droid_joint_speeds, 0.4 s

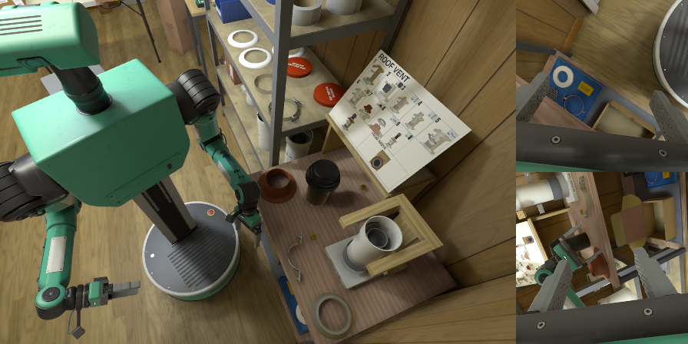R joints -35 3 26 134 80 -88 16, 286 -220 922, 38 81 -44, -22 -38 -90, 68. L joints -23 10 -6 129 21 -84 -79, 353 180 814, 30 -32 -90, -95 -2 -31, 110. Torso joints 734. Base. Camera 665 -17 1813, -43 35 -83, 65 76 -1

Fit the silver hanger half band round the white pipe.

[0.00, 0.00, 0.00, 0.00, 0.00, 0.00, 0.00, 0.38, 0.26, 0.19, -0.55, -0.24, -1.19, 0.16, -0.28, 0.00, 0.000, 0.000, 0.000, 0.000]
